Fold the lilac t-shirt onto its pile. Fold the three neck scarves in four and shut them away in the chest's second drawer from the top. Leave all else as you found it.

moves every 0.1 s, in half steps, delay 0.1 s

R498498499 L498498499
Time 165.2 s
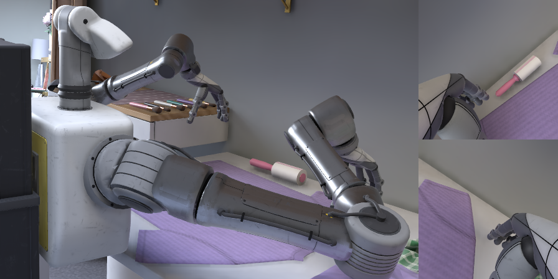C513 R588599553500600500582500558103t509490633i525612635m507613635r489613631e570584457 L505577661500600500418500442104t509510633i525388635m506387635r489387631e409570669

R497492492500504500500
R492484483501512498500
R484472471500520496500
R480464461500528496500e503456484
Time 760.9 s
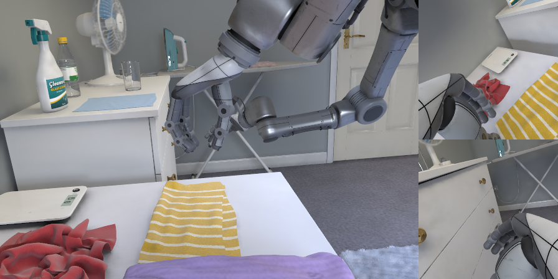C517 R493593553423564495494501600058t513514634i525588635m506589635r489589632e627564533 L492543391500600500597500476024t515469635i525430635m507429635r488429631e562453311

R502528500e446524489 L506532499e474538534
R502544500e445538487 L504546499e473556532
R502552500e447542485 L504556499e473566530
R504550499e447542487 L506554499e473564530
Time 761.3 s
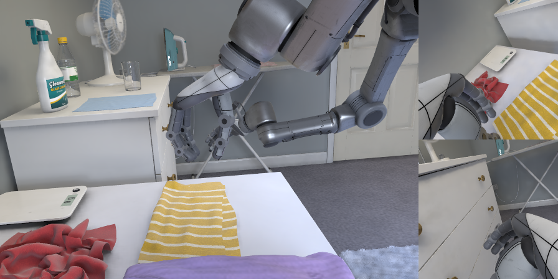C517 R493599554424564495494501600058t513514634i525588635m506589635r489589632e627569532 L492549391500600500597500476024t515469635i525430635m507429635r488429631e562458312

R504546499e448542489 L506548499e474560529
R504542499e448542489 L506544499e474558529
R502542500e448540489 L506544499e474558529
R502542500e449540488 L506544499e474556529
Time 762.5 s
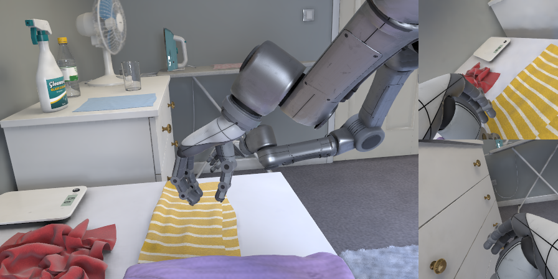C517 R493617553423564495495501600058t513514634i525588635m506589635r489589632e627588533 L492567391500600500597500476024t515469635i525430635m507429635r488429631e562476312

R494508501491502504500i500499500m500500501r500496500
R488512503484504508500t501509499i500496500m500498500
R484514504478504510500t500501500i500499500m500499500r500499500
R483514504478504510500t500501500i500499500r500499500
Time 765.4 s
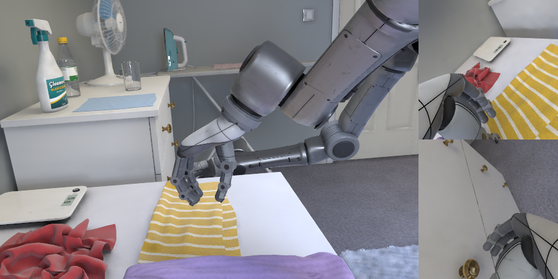C517 R466629555405522480501570571051t513517634i525584635m506585635r489585632e602588519 L492567391500600500597500476024t515469635i525430635m507429635r488429631e562476312

R476490496
R474486494500500502500
R473482492499500504500
R471476491500498506500
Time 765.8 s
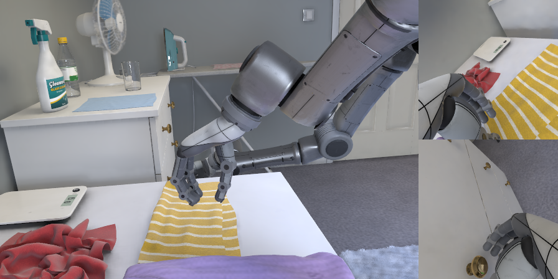C517 R461629555405523480501570571051t513517634i525584635m506585635r489585632e596587518 L492567391500600500597500476024t515469635i525430635m507429635r488429631e562476312

R471472493
R475470492
R481468490
R487466491500498508500
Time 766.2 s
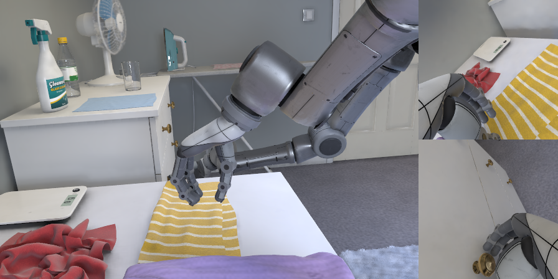C517 R456629555405523479501570571051t513517634i525584635m506585635r489585632e591584517 L492567391500600500597500476024t515469635i525430635m507429635r488429631e562476312

R489464490
hold
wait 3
R487462491
R485460491
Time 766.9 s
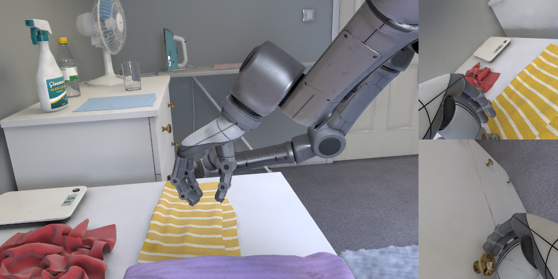C517 R456629555405522479501571571051t513517634i525584635m506585635r489585632e591584517 L492567391500600500597500476024t515469635i525430635m507429635r488429631e562476312

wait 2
Rr500499500
Rt501503500i500496500m500496500r500496500
Rt501505500i500495500m500495500r500494500
Ri500495500m500495500r500494500
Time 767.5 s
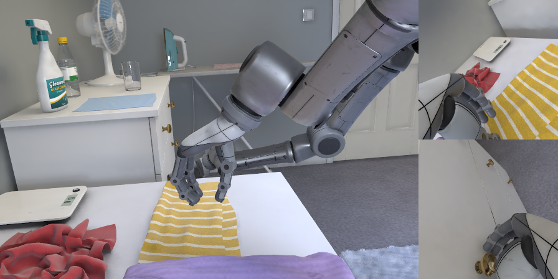C517 R456629555405522479501571571050t513517634i525583635m506584635r489584632e590584517 L492567391500600500597500476024t515469635i525430635m507429635r488429631e562476312

Rt501504500i500495500m500495500r500494499
Ri500495500m500495500r500494500
Rt500503500i500495500m500495500r500494500
Rt500503500i500495500m500495500r500495500
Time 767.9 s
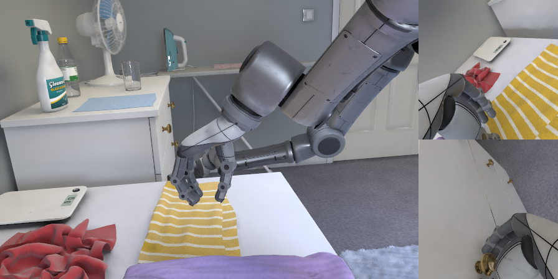C517 R456629555405522479501571571037t514523634i525576635m506577635r489576631e590584517 L492567391500600500597500476024t515469635i525430635m507429635r488429631e562476312

Rt500503500i500495500m500495500r500494500
Rt500503500i500495500m500495500r500495500
Rt501503500i500495500m500495500r500495500
Rt501504501i500495500m500499500r500494500
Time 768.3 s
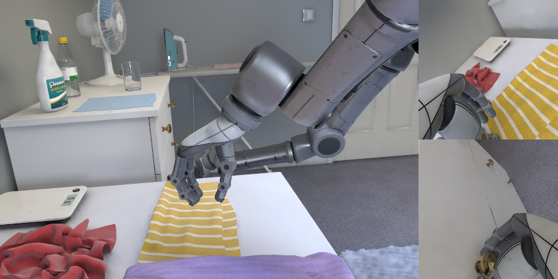C517 R456629555405522479501571571028t515526634i525570635m506571635r489568632e590584517 L492567391500600500597500476024t515469635i525430635m507429635r488429631e562476312

Ri500494500m500501500r500494500
Rt500501500i500498499m500498499r500497500
Rt501517495i499491496m500493497
Rt503531488i497483493m500489496
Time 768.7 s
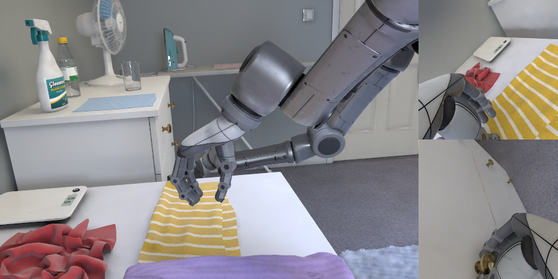C517 R456629555405523480501571571024t515528635i525567636m506570636r489562632e590584517 L492567391500600500597500476024t515469635i525430635m507429635r488429631e562476312

Rt503528490
Rt502527491m500489497r500499500
Rt502528490i498482494m499489496
Rt503532487i498480493m499488495
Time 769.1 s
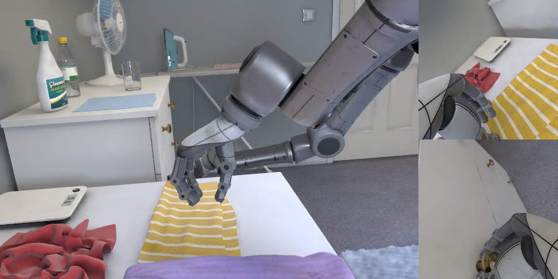C517 R455629555405522480502570571018t516532634i524565635m506568636r489561632e590584516 L492567391500600500597500476024t515469635i525430635m507429635r488429631e562476312

Rt504536484i498478491m499487494
Rt504537483i497477491
Rt504537483i496478491
Rt504537483i496479491
Rt503536484
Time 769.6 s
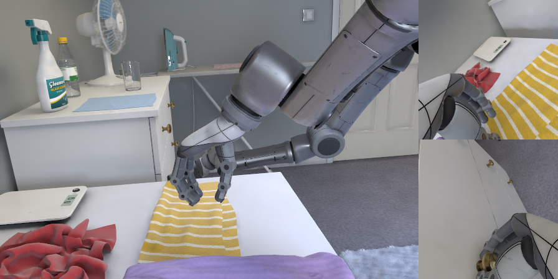C517 R455628555405522480502570571017t516533633i524565634m506568636r489561632e590584516 L492567391500600500597500476024t515469635i525430635m507429635r488429631e562476312

Rt503536484
R491466490t503537483i497479492m500487494
Rt503537483
Rt503537483
Rt503537484
Rt503537484
Rt503537483
Rt503537483
Rt503537483
R494466491t503537483
R498468492t503537483
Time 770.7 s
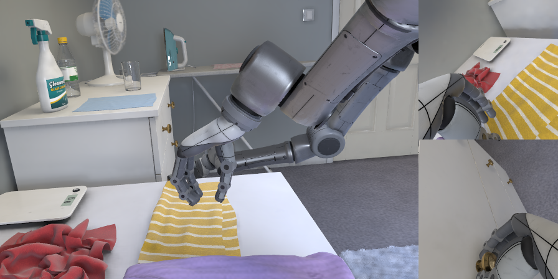C517 R455629555405523480502571571017t516532633i525564634m507568636r489561632e590584516 L492567391500600500597500476024t515469635i525430635m507429635r488429631e562476312

R504472493t503536483m499486493
R513474495501498506500t503536483
R520478497501498504500t503536484
R527484499t504536484i496477491m499486494
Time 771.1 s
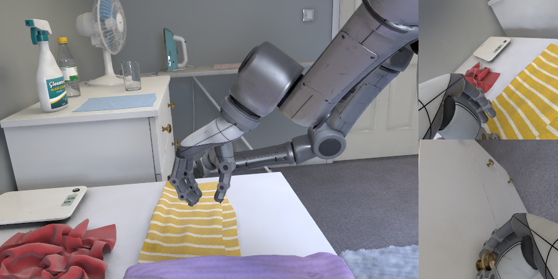C517 R456628554404522480501570571018t516534633i526566635m507569636r489561632e592585516 L492567391500600500597500476024t515469635i525430635m507429635r488429631e562476312

R533488502500498502500t504535483i496476490
R538490503500500500500t504535483
R535494501t504535483m500484493
R525494502t504535483
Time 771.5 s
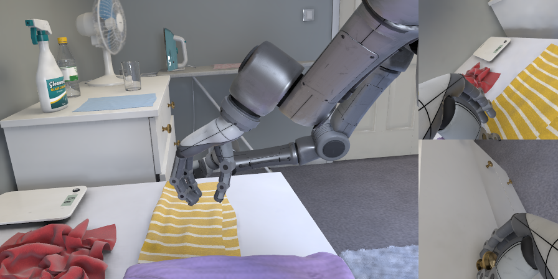C517 R459628555404522480501570571018t516534633i525567635m506570636r489561632e595587517 L492567391500600500597500476024t515469635i525430635m507429635r488429631e562476312

R515494500t504536483m500486494
Rt504536483
Rt504536483i497478491m499487494
Rt504537483
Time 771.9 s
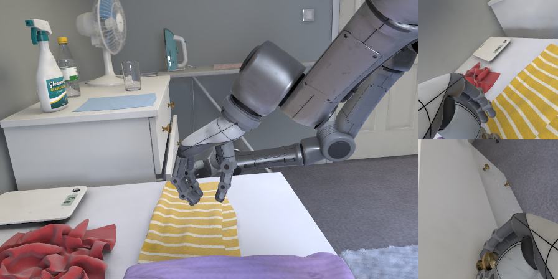C517 R463628555404522481501570571017t516533633i525565634m507568636r489561632e598588516 L492567391500600500597500476024t515469635i525430635m507429635r488429631e562476312

Rt504537483
R510494499500498500500t504537483
R521498503t504537483i497478492
R536502505500498498500t504536483e479488507
R550502504t504537483e494494510
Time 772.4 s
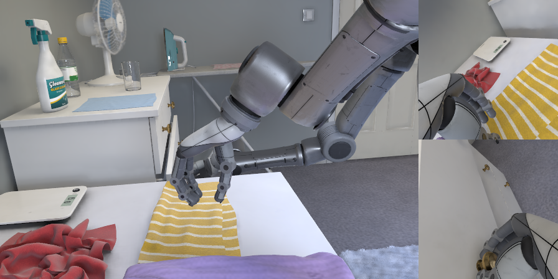C517 R464628555404522481501570571017t516533633i525566635m506568636r489561632e599588517 L492567391500600500597500476024t515469635i525430635m507429635r488429631e562476312

R557502504t504537482
R557502504t505537482
R555502505t505537482
R553502505t505537482
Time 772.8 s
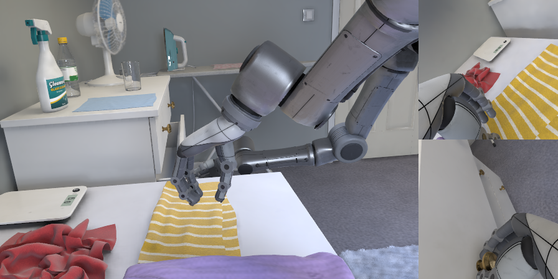C517 R474628556405523481502570572017t516533633i525565635m506568636r489561632e609591519 L492567391500600500597500476024t515469635i525430635m507429635r488429631e562476312

R555502505t505537482
R555502505t505537482e505498511
R557502504t505537482
R555502506t505537482
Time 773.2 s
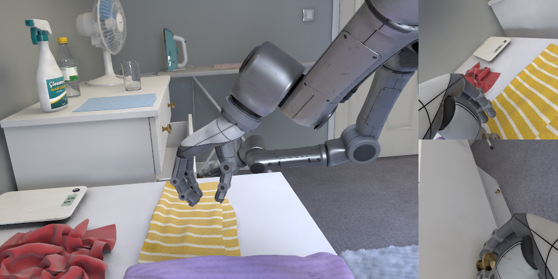C517 R484628556405523481502570572017t516533633i525565635m506568636r489561632e620593520 L492567391500600500597500476024t515469635i525430635m507429635r488429631e562476312

R555502506t505537482
R555502505t505537483i497479492
R557502504t505538482
R557502504t505537482e507494513
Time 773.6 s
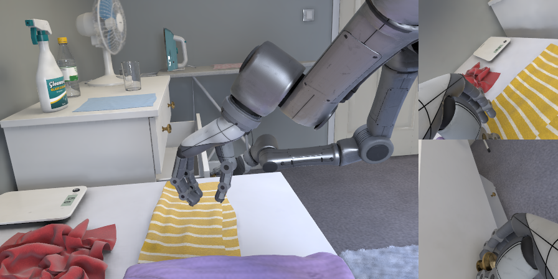C517 R494628557405523481502570572017t516533633i525565635m506568636r489561632e630594520 L492567391500600500597500476024t515469635i525430635m507429635r488429631e562476312

R555502506t505537482
R555502506t505537482
R555502506t505538482
R555502506t505538482
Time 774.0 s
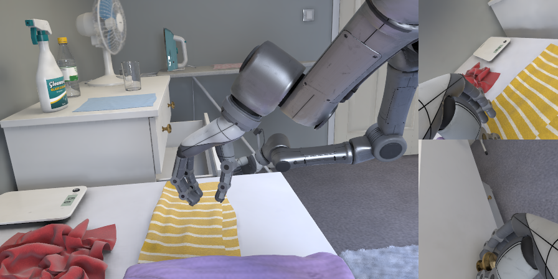C517 R505628558405523481502570572017t516533633i525565635m506568636r489561632e641594521 L492567391500600500597500476024t515469635i525430635m507429635r488429631e562476312

R557502506t505538482
R557502506t505538482
R551502506t505538482
R538502505t505538482e492496517
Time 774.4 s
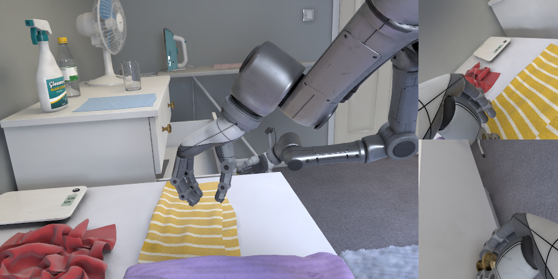C517 R515628558405523481502570572017t516533633i525565635m506568636r489561632e651593520 L492567391500600500597500476024t515469635i525430635m507429635r488429631e562476312

R526502504t505538482m500488495e480496518
Rt505538482e469500514 L504504499
Rt505538482
Rt505538482
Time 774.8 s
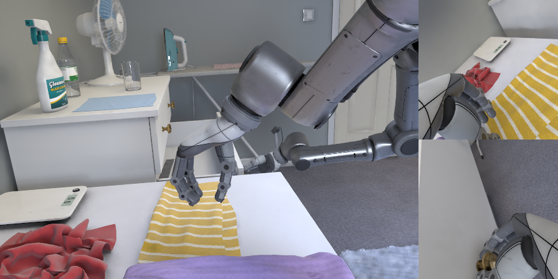C517 R520628559405522481502570572017t516533633i525565635m507568636r489561632e655592521 L492567391500600500597500476024t515469635i525430635m507429635r488429631e562476312

Rt505538482
R509502504t505538482
R514502505t505538482
R519502503t505538482
R526502504t505538482
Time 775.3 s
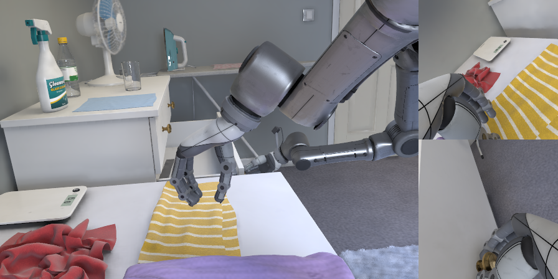C517 R520628559405522480502570571017t516533633i525565635m507568636r489561632e656592521 L492567391500600500597500476024t515469635i525430635m507429635r488429631e562476312

R528502505t505538482
R528502505t505538482
R526502504t505538482
R522502505t505538482
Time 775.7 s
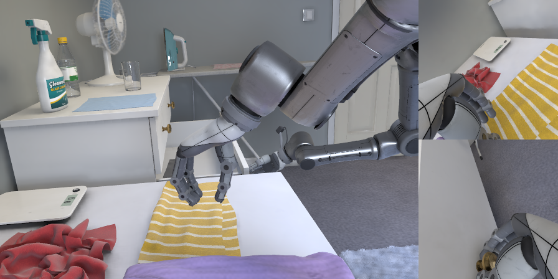C517 R524628559405523480502570572017t516533633i525565635m507568636r489561632e659591521 L492567390500600500597500476024t515469635i525430635m507429635r488429631e562476312

R516502504t505538482
Rt506538482
Rt506538482
Rt506538482
Rt506538482
R511502503t506538482
R516502504t506538482
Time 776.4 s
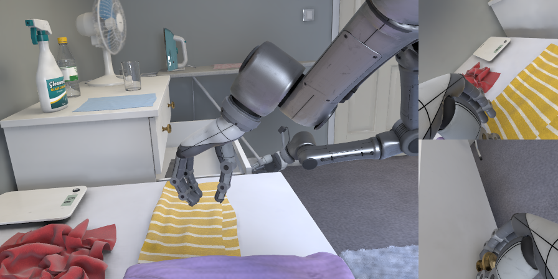C517 R526628559405523480502570571017t516533633i525565635m507568636r489561632e661591520 L492567391500600500597500476024t515469635i525430635m507429635r488429631e562476312

R520502505t506538482
R524502504t506538482i497480492
R528502505t506538482
R528502505t506538482
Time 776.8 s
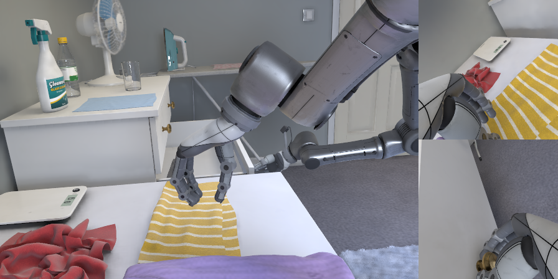C517 R528628559405522480502570572017t516533633i525565635m507568636r489561632e663590520 L492567391500600500597500476024t515469635i525430635m507429635r488429631e562476312

R526502504t506538481
R522502505t506538481
R516502504t506538481
Rt506538481
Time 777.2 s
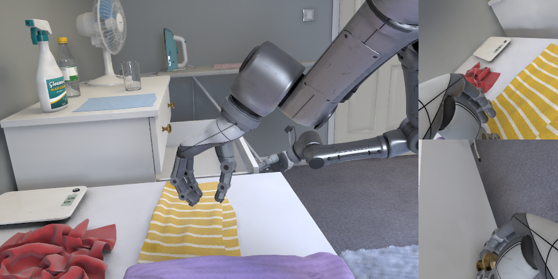C517 R532628559405522481502570572017t516533633i524565635m507568636r489561632e666589520 L492567391500600500597500476024t515469635i525430635m507429635r488429631e562476312

Rt506538481
Rt506538482
Rt506537483i498481493m499489495
Rt503519494i499491497m499494498
Rt500500499i499500500m501500500
Rt500499500i499501500m501500500r500501500
Rm500501500
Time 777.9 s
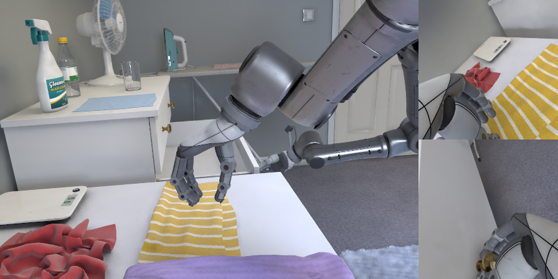C517 R532628559405522480502570571020t515531633i524566635m507569637r489561632e667589520 L492567391500600500597500476024t515469635i525430635m507429635r488429631e562476312

Rt500501500i500501500r500502500
Rt500501499m500501499r500502500
Rt500497500i500505500m500505499r500506500
Rt499493500i500510500m500509498r500510500
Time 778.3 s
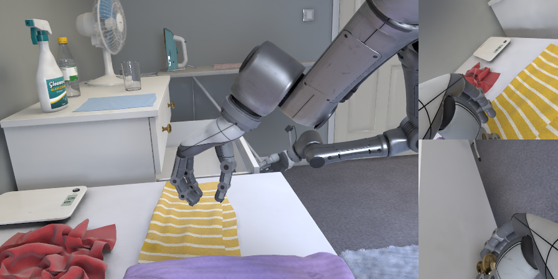C517 R532628560405522480501570571024t515529633i524568635m507571637r489563632e667589521 L492567391500600500597500476024t515469635i525430635m507429635r488429631e562476312

Rt498489500i500514500m500512498r500516500
Rt498490500i500512500m500510499
Ri500508500m500507500r500512500
Rm500503501r500508500
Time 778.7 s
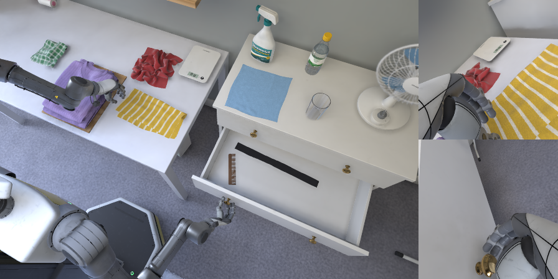C566 R505835313526523594563570466049t513518633i524583635m507584635r489580632e408795212 L373774427500600500434500425024t515469635i525430635m507429635r488429631e271683401

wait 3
R499502499
hold
R499502499
hold
R500502500
hold
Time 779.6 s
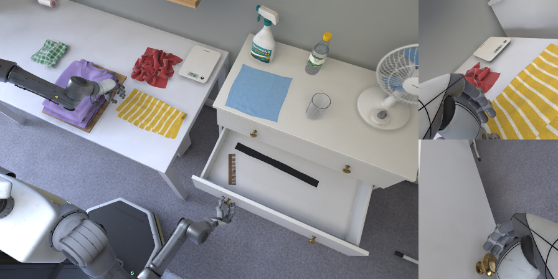C566 R505835313526523594563570466053t513516633i524585635m507586636r489586632e408795212 L373774427500600500434500425024t515469635i525430635m507429635r488429631e271683401

hold
R499502499
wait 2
R499502499
hold
Rt500500501
R500504500
hold
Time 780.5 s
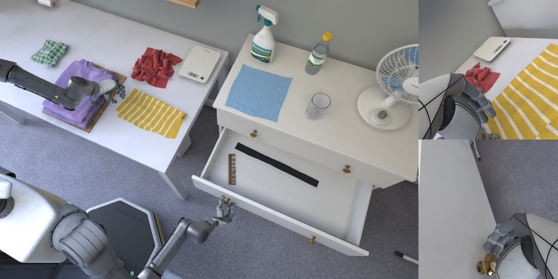C566 R505835314526523594563570466053t513516634i524585635m507586636r489586632e409795212 L373774427500600500434500425024t515469635i525430635m507429635r488429631e271683401

R499502501
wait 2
R497502497
R495502491
R491500481
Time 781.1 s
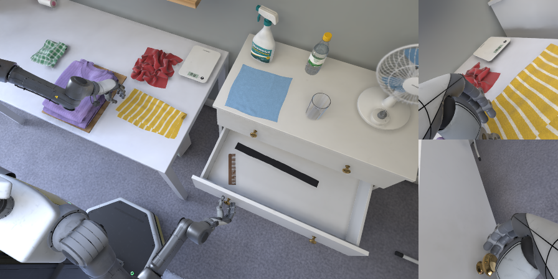C566 R505835314526523594563570466053t513516634i524585635m507586636r489586632e409795212 L373774427500600500434500425024t515469635i525430635m507429635r488429631e271683401

R487498474
R486500472e515500508
R486502469e515500505
R490500474
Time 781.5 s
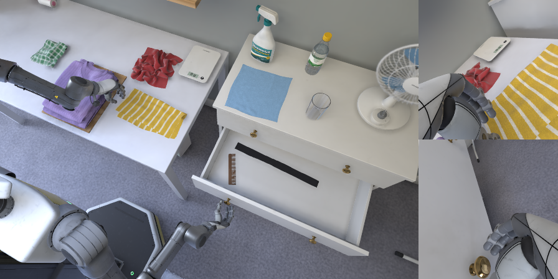C566 R502834309526523594563570466053t513516634i524585635m507586636r489586632e406793208 L373774427500600500434500425024t515469635i525430635m507429635r488429631e271683401

R491500481
R492500488
R496502493
hold
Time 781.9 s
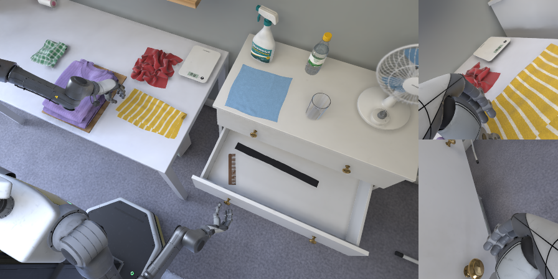C566 R501834305526523594563570466053t513516634i524585635m507586636r489586632e404792205 L373774427500600500434500425024t515469635i525430635m507429635r488429631e271683401

hold
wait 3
R499506496
hold
R497504497
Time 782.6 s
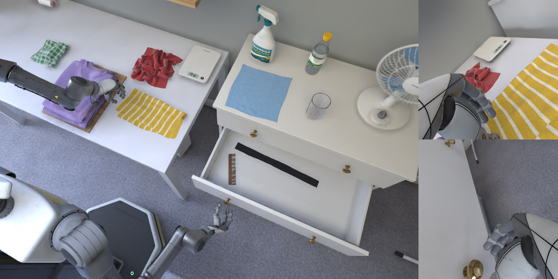C566 R501834305526523594563570466053t513516634i524585635m507586636r489586632e404792204 L373774427500600500434500425024t515469635i525430635m507429635r488429631e271683401

hold
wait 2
R497498497e525508531 L496498496e535510509
R497484497e525496531 L496486496e535498509
R499468499e526482533 L496470496e535484509
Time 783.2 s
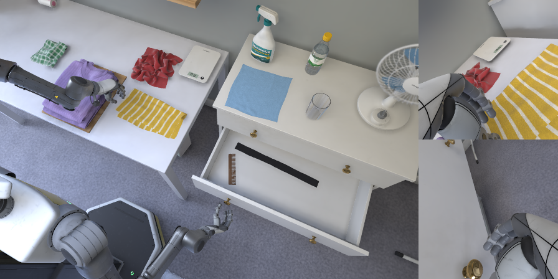C566 R501834305526523594563570466053t513516634i524585635m507586636r489586632e404791204 L373773427500600500434500425024t515469635i525430635m507429635r488429631e271682401

R500458497e528474531 L496458496e535472509
R500452497e527472530 L497452497e536468508
R497458497e526474533 L497460497e536472508
R499460499e526474533 L496464496e538474509
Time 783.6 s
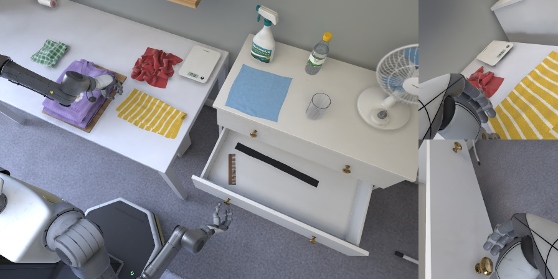C566 R501825305526523594563570466053t513516634i524585635m507586636r489586632e404783203 L373764427500600500434500425024t515469635i525430635m507429635r488429631e271674401

R499464499e526476536 L496466496e538478509
R499464499e526476536 L496466496e538478509
R497464497e526476536 L496466496e538476509
R497464497e528476537 L496466496e538476509
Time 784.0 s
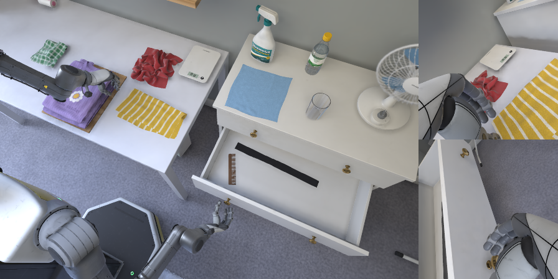C566 R501816305526523594563570466053t513516634i524585635m507586636r489586632e404774203 L373755427500600500434500425024t515469635i525430635m507429635r488429631e271665401

R499474499e526478541 L496474496e539484511
R499488499e526494541 L496490496
hold
hold
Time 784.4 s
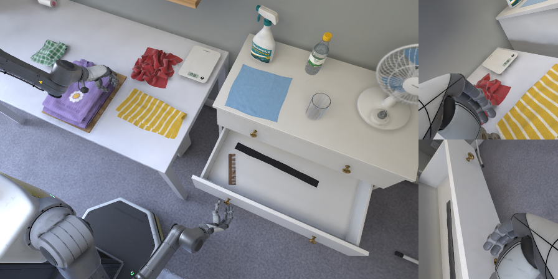C566 R501809305526523594563570466053t513516634i524585635m507586636r489586632e404766204 L373748427500600501434501425024t515469635i525430635m507429635r488429631e271658401

hold
hold
R499494499496496498500
R499484499490494495500
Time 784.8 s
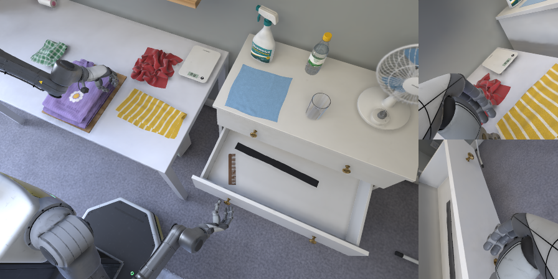C566 R501809305526523594563570466053t513516634i524585635m507586636r489586632e404766204 L373749427500600500434500425024t515469635i525430635m507429635r488429631e271658401

R500476500485492492500
R500468500479488489500
R501464501477486489500
R501466501477486489500
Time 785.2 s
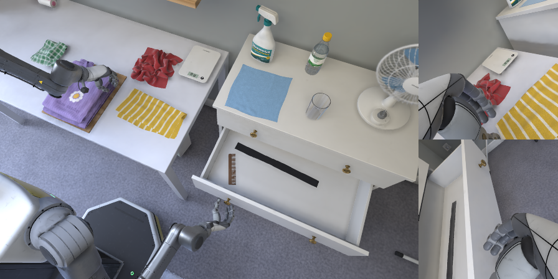C566 R501803305520534592570560462053t513516634i524585635m507586636r489586632e408763200 L373749427500600500434500425024t515469635i525430635m507429635r488429631e271658401

R500466500477486489500
R499464501478488490500e582484520
R498464507478488490500
R497466511477488489500
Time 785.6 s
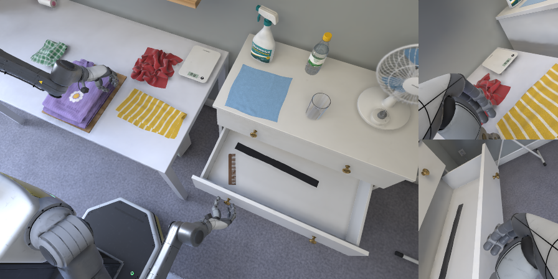C566 R501795306515549586578547459053t513516634i524585635m507586636r489586632e418757196 L373749427500600500434500425024t515469635i525430635m507429635r488429631e271658401

R495468521475490490500
R491472532475492490500
R488472538474492491500e595508579
R486472539475492493500e597506588
